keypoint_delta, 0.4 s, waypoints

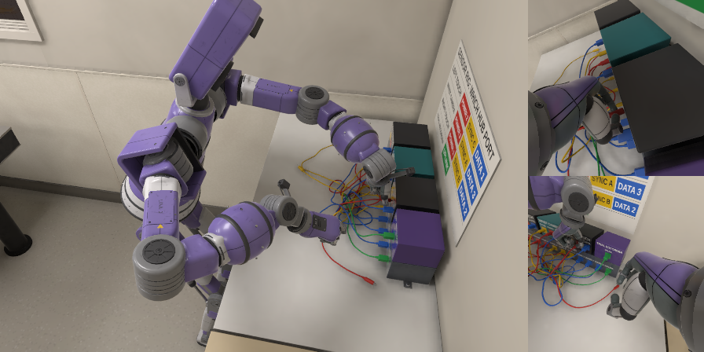R 137 847 658, 9 94 33, 99 -5 -14, 12, tips 17 28 107, 17 66 108, 7 43 74, -10 40 66. L 353 933 845, 20 95 -25, -9 -24 -97, 0, tips 17 -36 106, 19 -55 108, 6 -46 62, -10 -44 55. Base. Camera 1041, -2 69 72, 100 3 0

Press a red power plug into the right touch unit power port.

R502501500494499501503499500t500500500i500500500m500500500r500500500 L512500501505499500504499500t503479486i505521484m500500500r500500500 B500500500
